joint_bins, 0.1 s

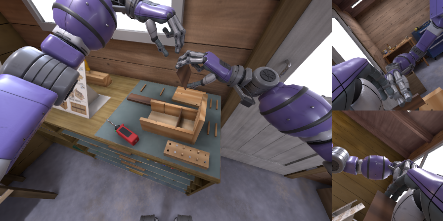R joints 62 52 -35 108 141 -35 -71, 499 -64 294, 27 82 -51, 16 48 86, 67, tips 15 5 124, 24 87 125, 6 88 125, -10 42 56. L joints 108 16 -46 58 118 -94 -59, 533 -16 364, -13 -40 -91, 29 86 -42, 26, tips 15 -26 124, 24 -67 125, 7 -67 126, -10 -40 66. Torso joints 441. Base. Head 0 49. Camera 160 0 501, 66 0 -75, 0 -100 0

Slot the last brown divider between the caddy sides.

122 126 130 133 128 133 125 140 128 128 128 128 128 128 128 128 128 128 128 128 128 128 128 128 128 128 128 68 128 128 128 128 128 128 128 128 128 128 128 128 128 128 128 128 128 128
